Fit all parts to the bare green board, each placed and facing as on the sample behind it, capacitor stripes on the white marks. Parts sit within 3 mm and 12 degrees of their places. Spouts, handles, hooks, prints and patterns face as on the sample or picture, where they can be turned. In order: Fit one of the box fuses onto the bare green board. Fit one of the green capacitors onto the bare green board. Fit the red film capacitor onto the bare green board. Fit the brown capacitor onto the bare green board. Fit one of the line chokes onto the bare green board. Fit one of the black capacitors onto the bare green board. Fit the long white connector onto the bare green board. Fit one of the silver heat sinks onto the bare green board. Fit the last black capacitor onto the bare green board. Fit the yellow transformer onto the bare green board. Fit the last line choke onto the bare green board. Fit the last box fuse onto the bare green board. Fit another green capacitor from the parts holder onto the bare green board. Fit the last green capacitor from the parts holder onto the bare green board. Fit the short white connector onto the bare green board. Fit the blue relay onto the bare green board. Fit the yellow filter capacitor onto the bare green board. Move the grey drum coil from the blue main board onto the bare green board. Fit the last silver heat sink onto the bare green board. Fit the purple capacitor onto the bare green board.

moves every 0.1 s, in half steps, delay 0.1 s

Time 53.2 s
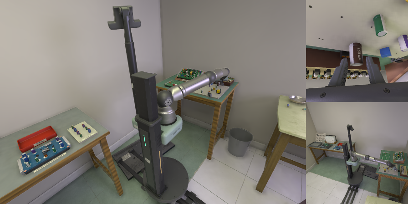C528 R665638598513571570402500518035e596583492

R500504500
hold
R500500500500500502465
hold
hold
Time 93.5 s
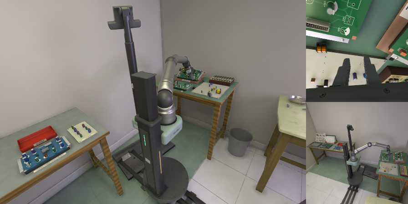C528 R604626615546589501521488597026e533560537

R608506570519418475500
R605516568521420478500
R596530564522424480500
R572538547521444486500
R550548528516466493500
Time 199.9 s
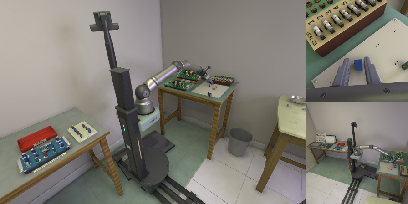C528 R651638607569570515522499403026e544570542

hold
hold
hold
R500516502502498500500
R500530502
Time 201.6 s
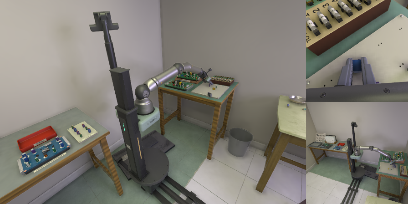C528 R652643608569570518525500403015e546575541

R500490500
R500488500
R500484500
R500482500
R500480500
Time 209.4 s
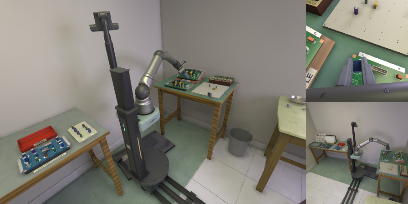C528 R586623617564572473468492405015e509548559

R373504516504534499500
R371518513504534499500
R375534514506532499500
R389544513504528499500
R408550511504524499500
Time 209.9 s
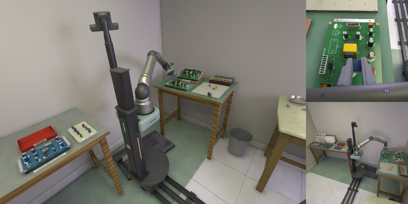C528 R551628621554573458441498419015e494549565

R444546505502514498500
R475532501500506500500
R494518501
hold
hold
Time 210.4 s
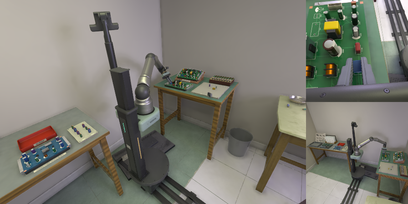C528 R541637622551573454433499425015e490555570

R500502500502500500500
R498508502502500498500
R498508502
R500508500
R502508498
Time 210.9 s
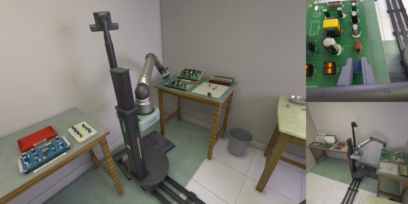C528 R540638622551573455433500425015e489555570

R500508500
hold
R500502500
hold
hold
R500504500
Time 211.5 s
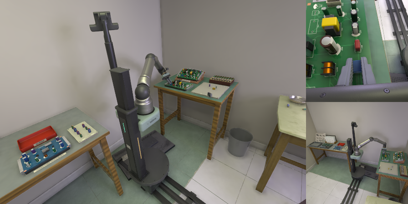C528 R541639622551573455433500425015e489556571

R500506500
R500506500
hold
hold
R500500500500500500500
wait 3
R500500500500500500510
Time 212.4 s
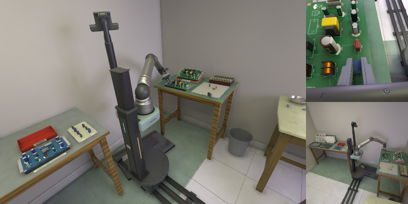C528 R541640622551573455433500425015e489556571

R500500500500500500507
hold
hold
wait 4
R500500502
R498500502502500502500
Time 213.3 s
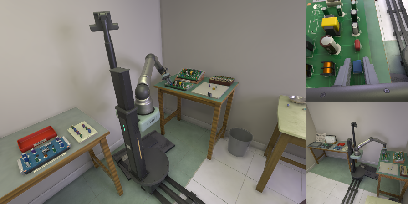C528 R541640622551573455433500425022e489556571

hold
R500500500500500500500
hold
hold
R502488498
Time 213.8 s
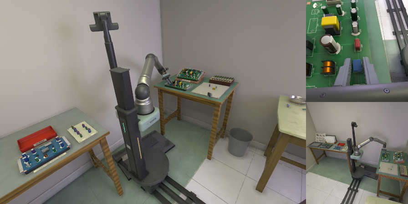C528 R540640622551573455433500425022e489556571

R502476498
R513458494504506503500
R529446487505512505500
R560448473512524513500
R587464460519538518514
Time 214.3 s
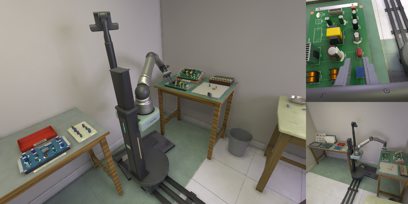C528 R544631621548575454430501428022e492552568

R607480452525546519500
R610496450527546518500
R614504451530548514500
R614510451530548512500
R612514451531548508500
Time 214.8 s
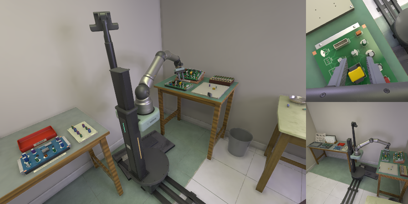C528 R572626608516591461407500463036e515551557

R612516451532548504500
R612518451532546502500
R612520451533546500500
R612520451533548496500
R614520451532548494500
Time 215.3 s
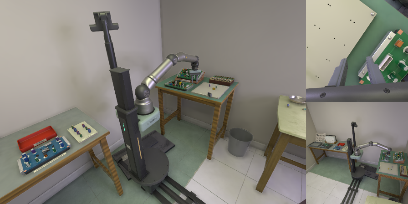C528 R603631594499599488400500509036e536557543

R612520451531548490500
R612520451531546488500
R607516454529544485500
R598514458525542485500
R569510469517530487500
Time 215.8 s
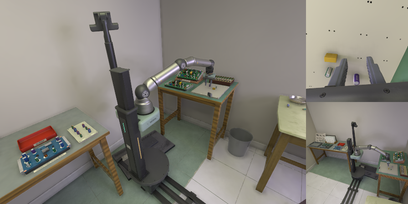C528 R634636580510598517415499552036e550565529

R540506483508516491500
R517504495503508494500
hold
R500498500500500500500
hold
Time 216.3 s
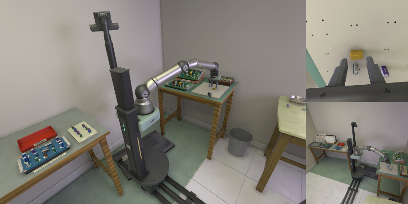C528 R645638575520595523425500566036e552567525

hold
R498516500
R498532500500502500500
R498530500
R498518500
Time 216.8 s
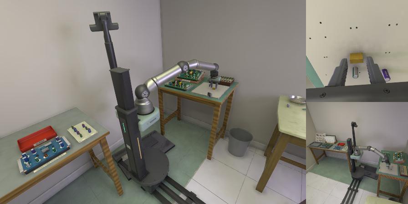C528 R645642575519596522425500566036e553568525

R500508500
hold
hold
R500500500500500500464
hold
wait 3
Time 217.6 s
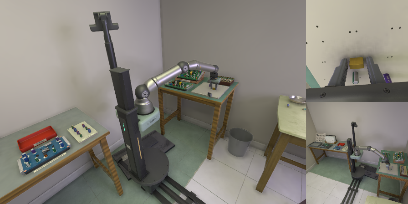C528 R645644575519595522425500566036e553569525

hold
hold
hold
R500486500
R498468502
R488448510500494500500
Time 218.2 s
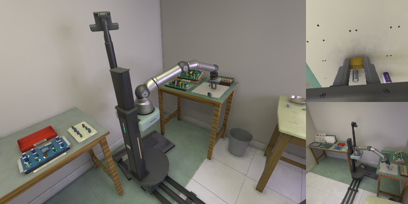C528 R645642575519595522425500566025e553568525

R471438523500486500500
R443442542500474500500
R419454560500464500500
R409474570500458500500
R404492573500454500500
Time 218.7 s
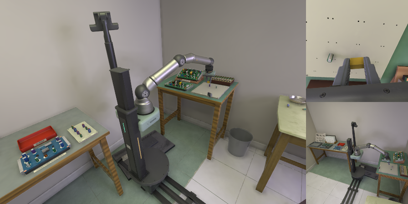C528 R630628586515595527412500547025e546555526

R402500573500454502500
R402500573500456500500
R404500575500454500500
R404500573500454500500
R404502573500456502500
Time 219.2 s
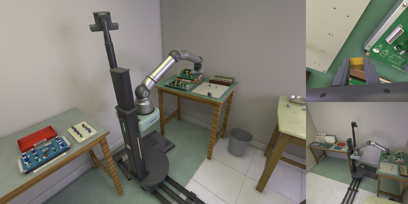C528 R603627607502595530400501504025e538547531

R402498573500456500500
R402498573500454500500
R402500573500454500500
R404502573500456500500
R404502573500456502500
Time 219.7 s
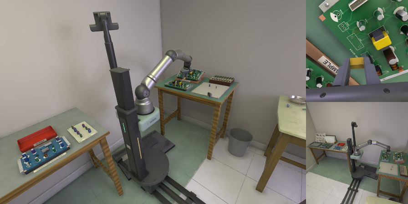C528 R576627627489596527408501461025e532547539

R404508573500456502500
R406518571502456500500
R421530560502462500500
R440540547500472500500
R464538528500484500500
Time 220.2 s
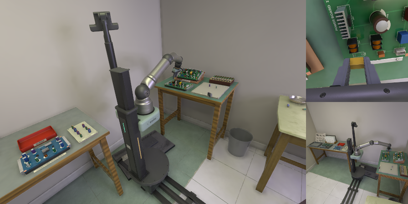C528 R552632646479595521430500429025e526556553

R486528509
R500514500
R500504500500500500500
hold
hold
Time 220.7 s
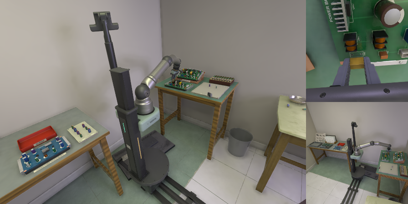C528 R548638648478595520433500425025e525561556

R502506500
R502512500
R500514500
R500514500
R500512500
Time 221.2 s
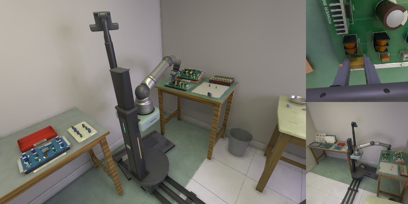C528 R548640648478595520433500425025e525562556

R500510500
hold
R500502500
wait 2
R500502500500500500510
R500502500500500500507
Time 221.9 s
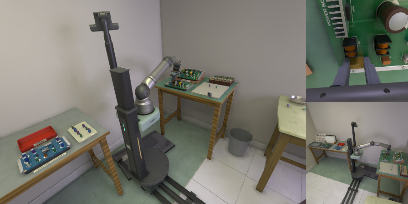C528 R548641648478595520433500425025e526563557

hold
hold
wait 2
R500484500
R501466496
R510444482500504500500
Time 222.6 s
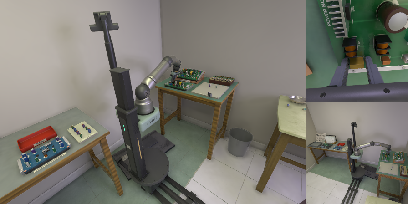C528 R548640648478595520433500425032e526562556

R524428462498510500500
R537420434498516500500
R548420410498522498538
R551432396498524498500
R547450393498526500500
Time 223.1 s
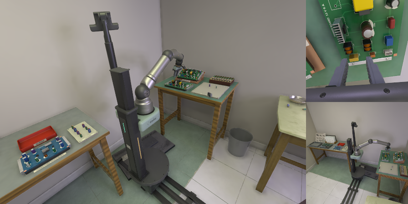C528 R556621634481596522425500434049e526545543

R544474392496526499500
R538492389496526499500
R532500388498528500500
R530500388498528500500
R527500385496528499500
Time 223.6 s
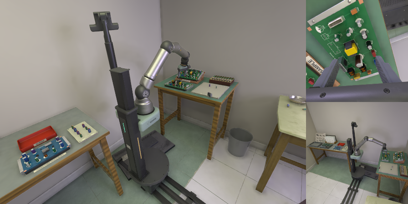C528 R568614603488596524410500456070e522527522

R522500386496528499500
R516500385496530499500
R513500384496532499500
R509500383496532499500
R505500383496532501500
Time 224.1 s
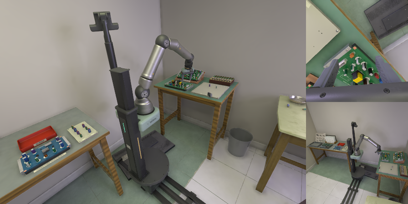C528 R573614571496597524401500483070e513516506

R502500384496534501500
R498500384496534501500
R495500383496536501500
R495500383496538501500
R492500384496540501500
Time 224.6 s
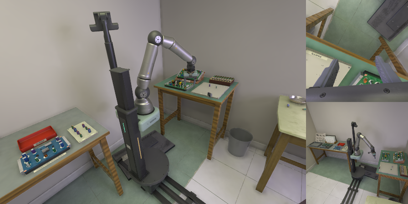C528 R573615538503598521401500517070e500509496

R490500384496542501500
R488500384496542501500
R488500384495542503500
R490500384495546503500
R494500385495548503500
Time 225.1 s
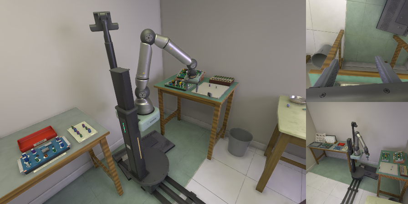C528 R570614505509598515416500555070e490506489

R496500383495548503500
R498502384495546503500
R498502384497546506500
R500500384497546506500
R503500382497546504500
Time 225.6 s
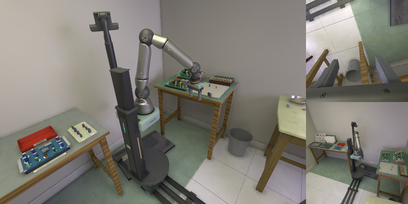C528 R569615472511599507450499586070e489506485

R505500383497544504500
R505500383497542504500
R502500384499540504500
R498500384499538504500
R496502383499538504500
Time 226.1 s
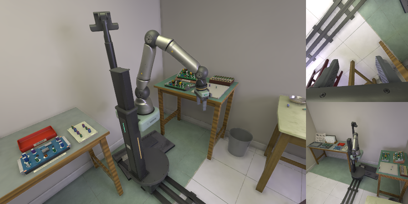C528 R569615440508600502490499599070e499509479

R493502382499536504500
R490500384499534504500
R486500385500534502500
R482500384500534502500
R478500386500532502500
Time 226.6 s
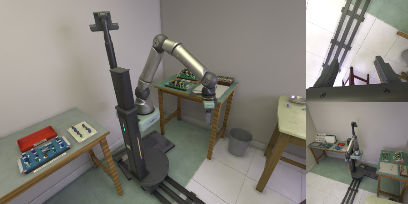C528 R567615407505600500524499597070e511515468

R475502387500532502500
R469502386499532504500
R465500387502530502500
R460500390502528502500
R456500393500528502500
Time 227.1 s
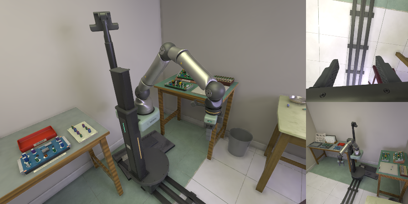C528 R559615375502600500553499585070e519526451

R454500403500526502500
R455500416500524500500
R470502443500516500500
R485502471500508500500
R494500489
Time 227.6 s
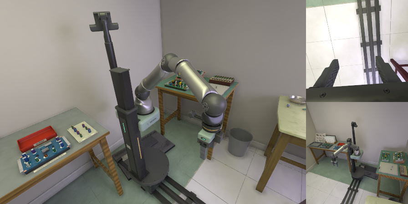C528 R547615350500600500571499571070e519537434

hold
hold
hold
hold
B500500496
B500500490
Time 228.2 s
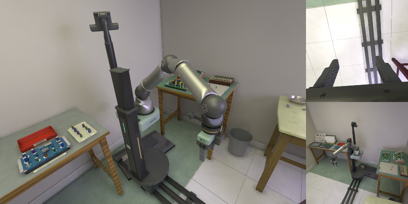C528 R547615349500600500572500570070e519538433

B501500483
B500500476
B499500470
B501500463
B501500457
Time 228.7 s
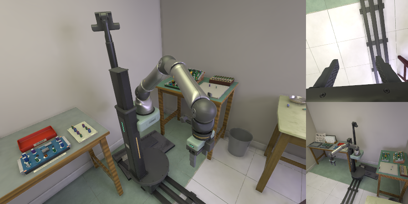C528 R535615342501600500578500563070e515538429

B499500451
B499500446
B501500440
B501500436
B499500432
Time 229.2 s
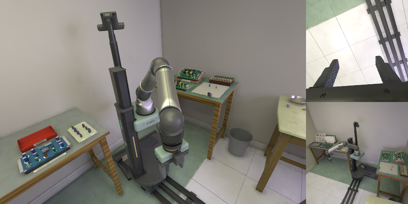C528 R505615331500600500589500546070e505538420

B499500428
B501500425
B501500423
B499500421
B499500419
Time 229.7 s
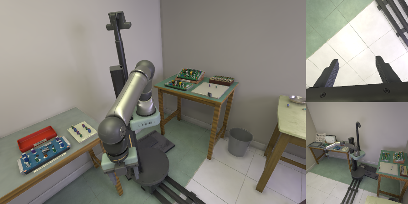C528 R460615325501600500598500518070e486538411

B500500419
B501500418
B501500418
B500500420
B499500422
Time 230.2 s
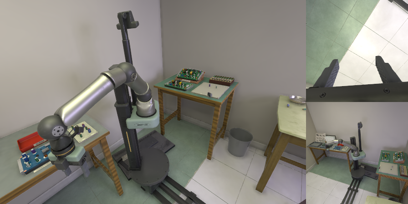C528 R411615335500600500599499486070e463538408

B499500424
B500500426
B501500430
B501500434
B500500438
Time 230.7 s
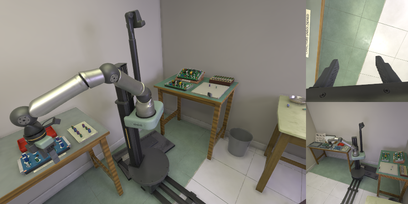C528 R372615356500600500591499459070e442538412

B499500442
B500500447
B500500453
B500500460
B500500466
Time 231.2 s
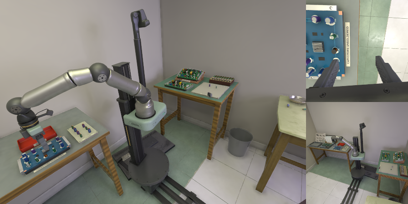C528 R348615377500600499581499441070e428538418

B500500472
B500500479
B500500485
B500500492
hold
